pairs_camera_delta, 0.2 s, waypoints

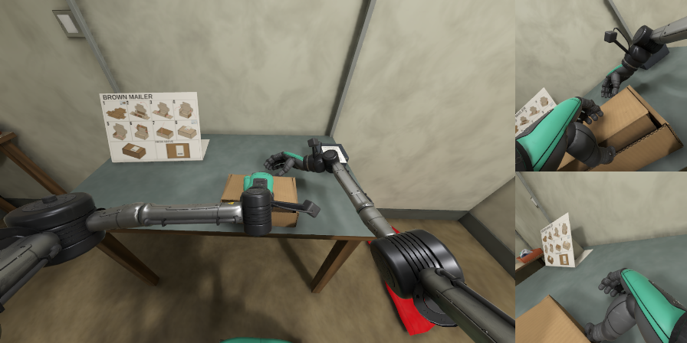R 49 -5 667, -83 53 17, -25 -63 73, 64, tips 16 5 124, 21 83 125, 4 84 125, -12 84 121, -28 87 109. L 20 76 514, 0 50 86, -6 86 -50, 60, tips 17 -13 125, 22 -88 125, 4 -88 126, -12 -87 122, -28 -90 109. Base. Camera 1298, -1 -75 -66

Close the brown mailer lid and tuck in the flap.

R: position x=-1 y=+1 z=+0 rotation rx=-0.1 ry=+0.3 rz=+0.3 grip=+4 thumb thumb_x=+3 thumb_y=-3 thumb_z=-1 index index_x=+0 index_y=+0 index_z=+0 ring ring_x=+0 ring_y=+1 ring_z=+0 | L: position x=+5 y=+3 z=-2 rotation rx=+0.2 ry=+0.1 rz=-0.2 grip=+16 thumb thumb_x=+2 thumb_y=+10 thumb_z=+0 index index_x=-1 index_y=-6 index_z=+0 middle middle_x=+0 middle_y=-7 middle_z=-1 ring ring_x=+0 ring_y=-7 ring_z=+0 little little_x=+0 little_y=-5 little_z=-2 | base forward=+0 left=+0 turn_left=+0.0
